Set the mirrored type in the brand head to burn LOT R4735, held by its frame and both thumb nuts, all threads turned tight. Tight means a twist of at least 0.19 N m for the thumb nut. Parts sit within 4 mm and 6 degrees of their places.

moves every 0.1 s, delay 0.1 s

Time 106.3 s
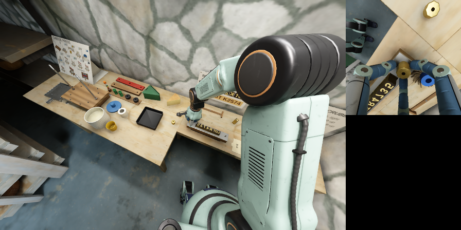C557 R533659341500600500502500600027t500479647i519511647m482511646e547527290

R500500500500477500500t500505500i501500500m504498500
Rt500501500i501500500m504498500
Rm504498500
Rt500504498i495497498m503498498
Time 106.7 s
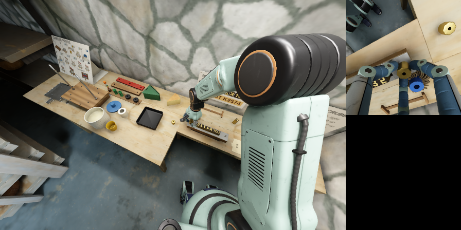C557 R533659341500600500482500598024t500480647i519511647m485509647e547527290

R500500500500509500500t500513494i485492493m512492492
R500500500500523500500t500521489i476487486m521487485
R500500500500534500500t500524487i472485482m526484482
R500500501500537500500t500525486i470485480m526483480
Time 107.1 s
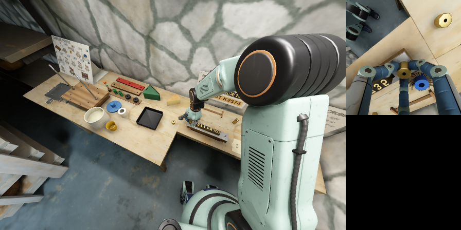C557 R533659341500600500511500599020t500483646i518507646m488510645e547527290

R500499501500538500500t500527484i466486476m528479477
R500499501500537500500t500529482i462488473m529475473
R500499501500538500500t500530480i460489470m528473471
R500499502500538500500i459490471m527472472
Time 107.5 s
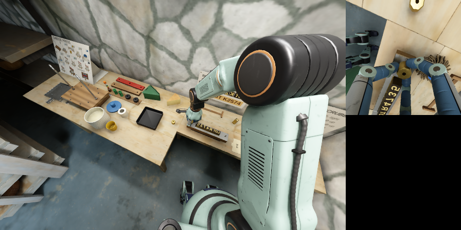C557 R533660341500600499562501578019t500484646i520501645m492514644e547527291

R500499502501529500500t500529481i458494471m525469472
R500499502501515500500
Rt501529481i457496472m524467471
hold
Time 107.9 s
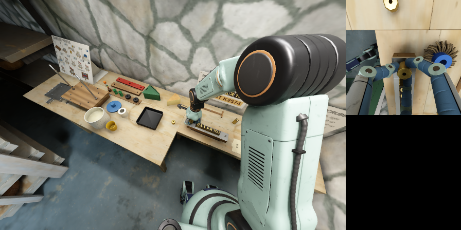C557 R533660341500600500581501559019t500484645i520501645m492514644e547527291

Rt501529481i457497472m524466470
R501499502500508500500t501529481i457498472m523465471
R501499502500521499500
R501499502501523499500t501529481i456499472m523464470
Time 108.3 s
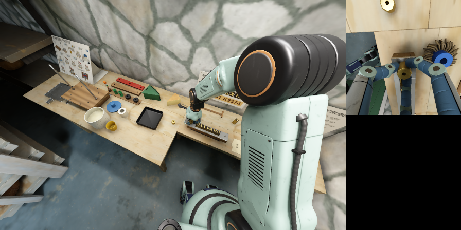C557 R533660341500600499588500547019t500484646i520501645m491513645e547527291

R501499502501513500500t501530481i456500472
Rt502530481i456501472m522463470
Rt502530481m522462469
Rt502530481i456502472
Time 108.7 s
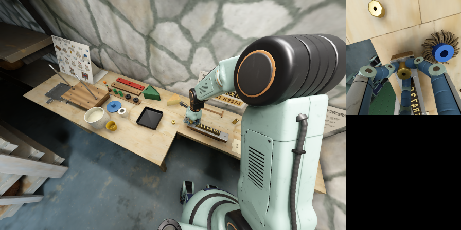C557 R533659341500600500593500538019t500483646i519502645m490513645e547527291

Rt501516492i473497487m517478485
Rt500501500i501499500m502501500
Rt500498500i503500500m500502500
Rt500497500i504502500m498502500
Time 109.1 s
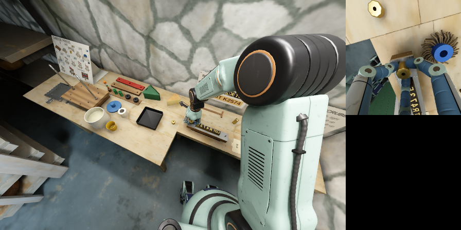C557 R533659341500600500593500537023t500481647i521502646m488514646e547527291

Rt500495499i504506500m493502500
Rt500495500i502508501m491500501
Rt500495500i500507501
Rt500498500m495499501
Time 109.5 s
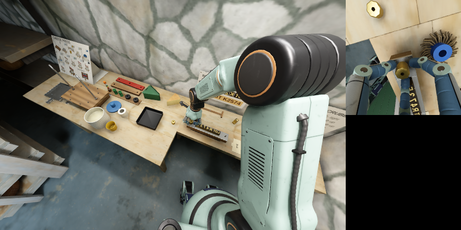C557 R533659341500600500593500537033t500475646i523510646m482514646e547527290

R500498499i499503500m496499500
R499496498i499502500m496499500
R499491498
R499485499
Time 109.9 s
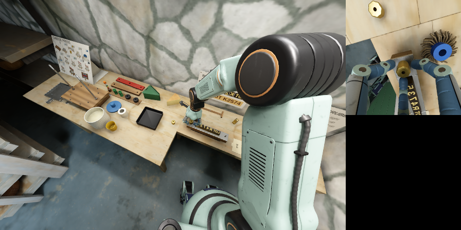C557 R533657341500600500593500537035t500474646i522513646m478512646e547526289

R497482500t500495500i505503500m495503500
R492482502500499500500
R484486504500491500500
R475492507500476500500
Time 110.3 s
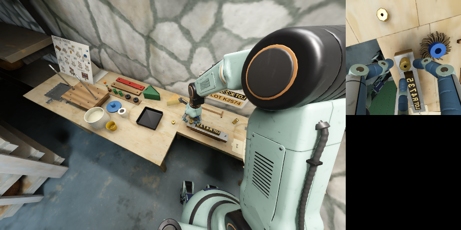C557 R529650341500600501591500542045t500470646i526515646m473515646e546523285

R470499507499464500500
R470503507499457500500
R472506506500455500500
R475507506500454501500
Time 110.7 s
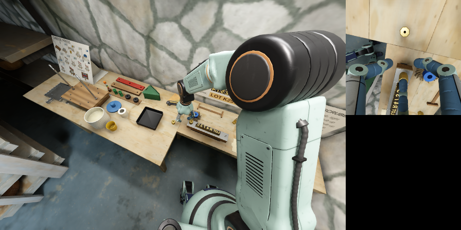C557 R516651344500600500550500586046t500469646i527516646m473515646e540526288

R477510505500454501500
R477513506500454500500
R480517505501456500500
R484522504500459501500
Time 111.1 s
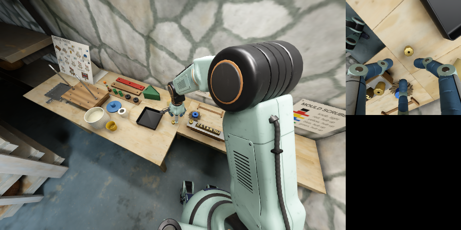C557 R507656346500600500485500599046t500469646i527516646m473515646e534532292

R490523502500468501500
R495522501500479500500
R498516501501488500500
hold
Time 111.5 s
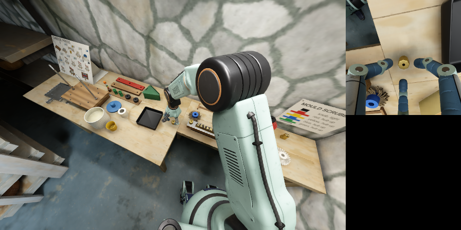C557 R504665347500600500452500587046t500469646i527516646m473515646e531538296

hold
hold
hold
R500507499
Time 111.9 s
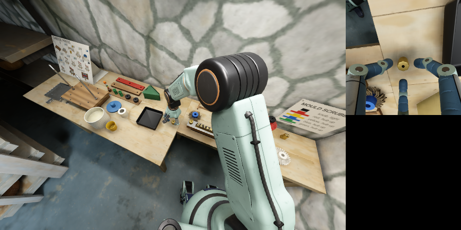C557 R504665347500600500451500587046t500469646i527516646m473515646e531538296

R501513499t500504500i496498500m504498500
R501515500
R500513501t500504500
R500509500t500504500i497498500m504498500
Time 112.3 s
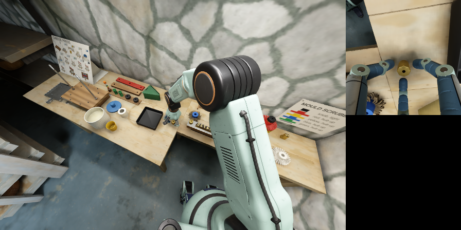C557 R504671347500600500451500587039t500473646i523514646m476514646e530541298

R500505499t500504500i497498500
Rt500504500i497498500m504498500
R500500500t500504500i496498500m504498500
Rt500504500i496498500
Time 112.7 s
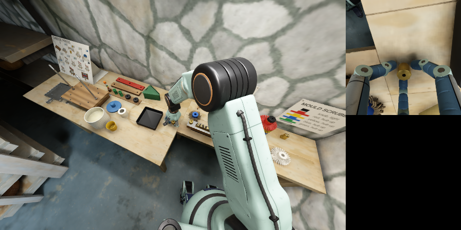C557 R504672347500600500451500587030t500478646i520512646m480511646e530542299

Rt500504500i496498500m504498500
Rt500504500i496498500m499500500
Rt500504500i496498500m499501500
Rt500501499i498498499m503498499
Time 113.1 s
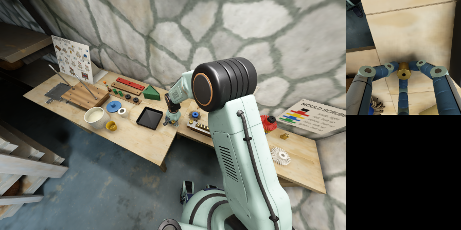C557 R504672347500600500451500587024t500482647i517510647m480511647e530542299

Rt500505497i493495496m509495496
R500499500t500503498i495496497m508496498
R502489499499499500500t500505498i493496497m507497498
R505477496499496500500t500506498i492495496m507496497
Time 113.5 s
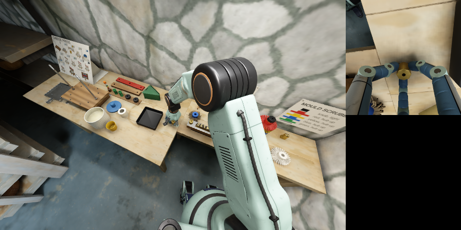C557 R504671347500600500451500587022t500482646i516509646m483510646e530540298

R515470487500488500500t500507497i491495495m508495496
R526469478500480500500i490494495m509495496
R536474469500471500500t500508496i489493494m510494495
R543482464500465500500t500509496i488493494m512494494
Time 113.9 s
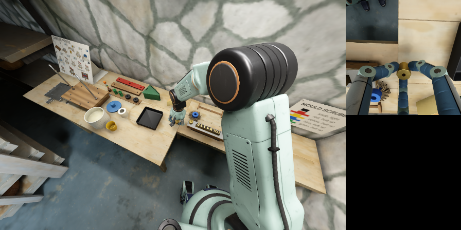C557 R515658338499600500428499569021t500483646i516509646m483509646e538527289

R546487463500460499500i488492493
R548489463499457499500
R551489466499454499500
R553489471499453500500
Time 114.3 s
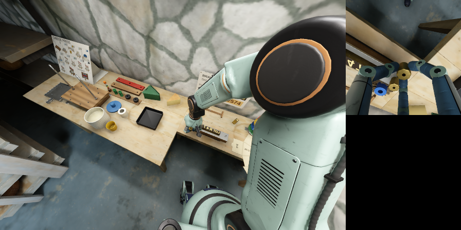C557 R536653322500600501401500513021t500483646i516509646m483509646e549517278

R555488478499454500500
R558487485500455499500
R559487495500457499500
R559489503500461499500
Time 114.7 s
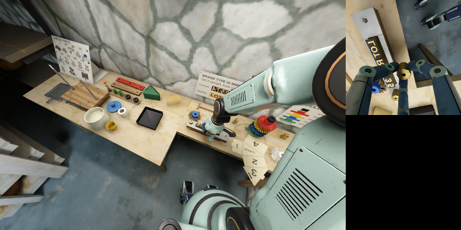C557 R560648316499600500414499448021t500483646i516509646m483509646e560512269

R556496507500467499500
R549505507500473499500
R531514505499482499500
R515519503500489499500
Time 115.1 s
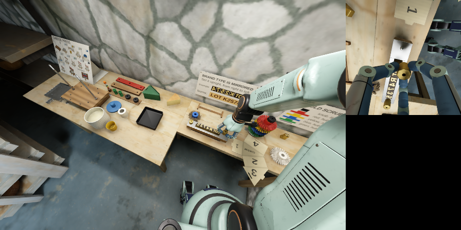C557 R580649319499600500442499419021t500483646i516509646m483509646e567514272

R505513502
R502505501
hold
hold
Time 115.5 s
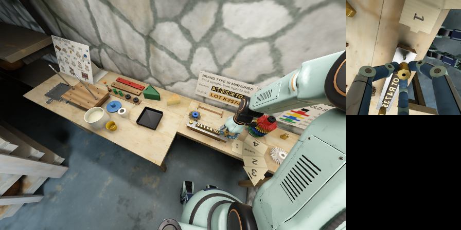C557 R581653319500600500445500416021t500483646i516509646m483509646e569516275

hold
R503502499
R506504498
R506505498
R505504499
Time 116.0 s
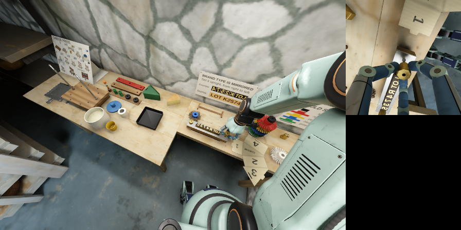C557 R583654318500600500445500416021t500483646i516509646m483509646e570517276

R503504500
R501503500t501509496m511493495
R501502501
R502501501
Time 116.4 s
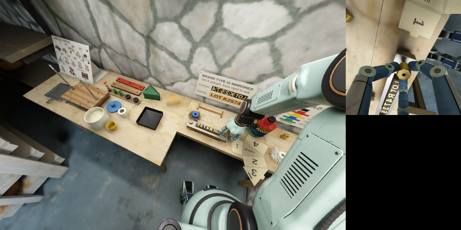C557 R584656318500600500445500416021t500483646i516509646m483509646e570517277

R503501500
R502501498
R500500498
R498500499
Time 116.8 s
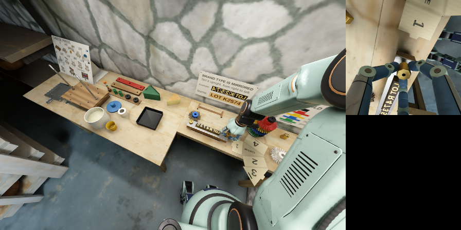C557 R585656318500600500445500416021t500483646i516509646m483509646e571518277

R498501500
R499501501
R500502501
R501505500
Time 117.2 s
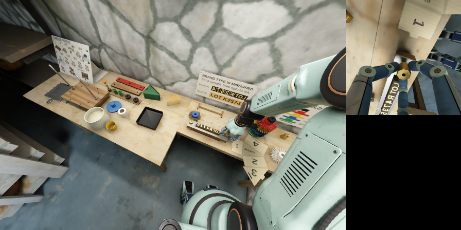C557 R584656318500600500445500416021t500483646i516509646m483509646e571518278

hold
R500503500
Rt501509496i488492494m510495496
hold
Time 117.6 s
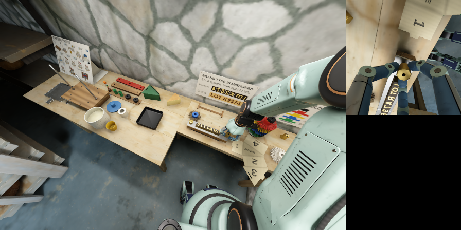C557 R584657318500600500445500416020t500483646i516509646m483508646e571518278

R500502500
R500498500
R499493500
R496490500t501509496i487491493m510496495
R493490500
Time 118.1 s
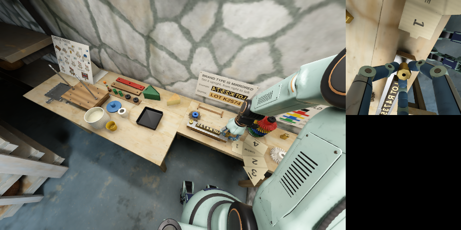C557 R584655318500600500445500417021t500483646i516509646m483508646e570517276

R493494500
R494497501
Rt501509495
R499499500t501509495
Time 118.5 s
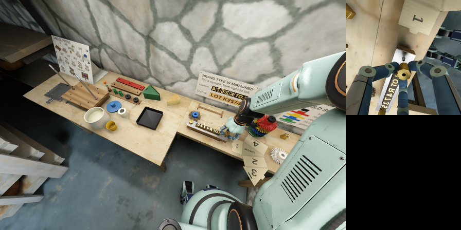C557 R581653319500600500445500416021t500483646i517509646m483509646e569516275

Rt501509496
hold
R500501500
R501504500
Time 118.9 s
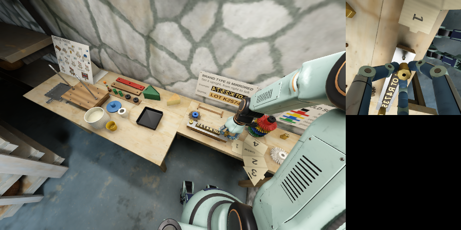C557 R581653319500600500445500416021t500483645i517509646m483509646e569516275

R502507500
R504507500
R504505500
R502504500
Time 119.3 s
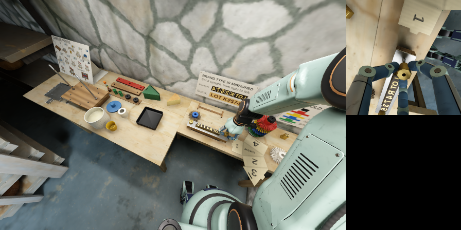C557 R582655318500600500445500416021t500483645i517509646m483509646e570517277

R501504500
R501503501
R501501502
R502501502t501509496i489491494
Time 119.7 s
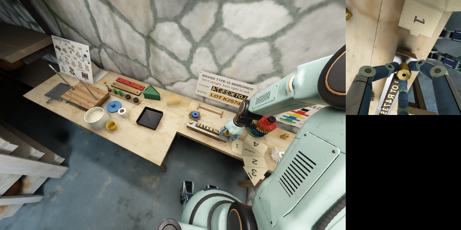C557 R583657319500600500445500416021t500483645i517509646m483509646e570518278

R503501501
R503501499
R502501498t501509496i488491493m510496496
R500501497
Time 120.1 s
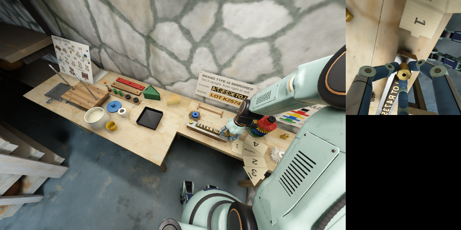C557 R584657319500600500445500416021t500483645i517508646m483509646e571518278

R499501498
R498500499
R497500499
R497500500
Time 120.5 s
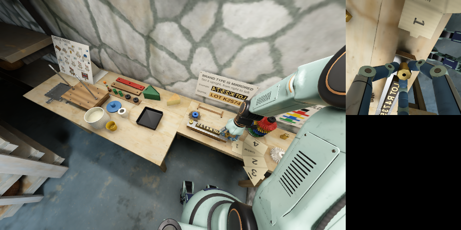C557 R583657318500600500445500416021t500483646i517508646m484509646e570518278

R498500501
R499500502
R500501502
hold
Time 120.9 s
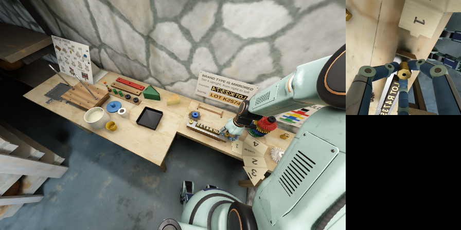C557 R583657319500600500445500416021t500483646i518508646m485509646e570518279

R500501500
R500502499
R500503499
R500502500
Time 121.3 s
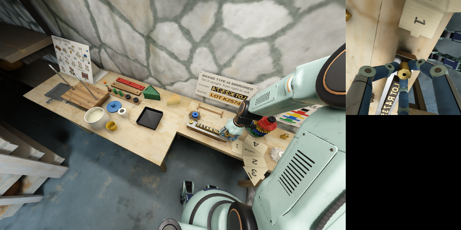C557 R583658319500600500445500416021t500483646i518508646m485509646e571519279

hold
hold
R501501499500524500500t501509496i486493493m509495495
R502502498500549500500
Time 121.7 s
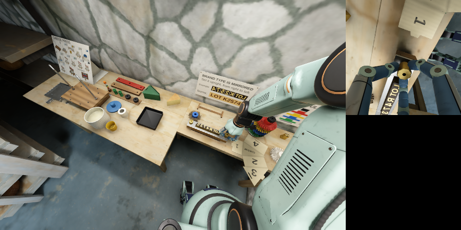C557 R583658319500600500441500419021t500483646i518507646m485509646e571519280

R501502498500558500500
R501503498499560500500
R500503499499561500500
R500502499500560500500
